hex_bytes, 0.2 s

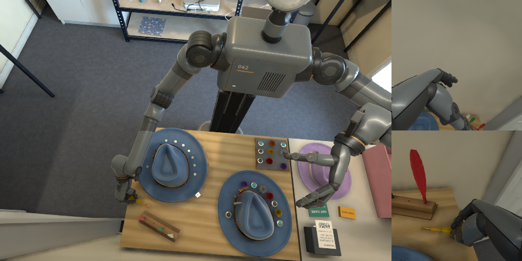R -270 1098 90, 42 88 -22, -61 9 -79, 0, tips 18 37 124, 24 54 125, 6 44 68, -13 41 60. L 271 520 93, -85 52 -8, -12 -5 99, 96, tips 17 13 122, 29 -106 123, 6 -107 125, -18 -107 121. Base. Camera 1963, 3 92 39, 100 -4 0

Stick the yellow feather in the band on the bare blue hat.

7977C37CF7B3810892FFF800800800800800800800800800800800800800800800800800800000800800800800800800800800800800800800800800800
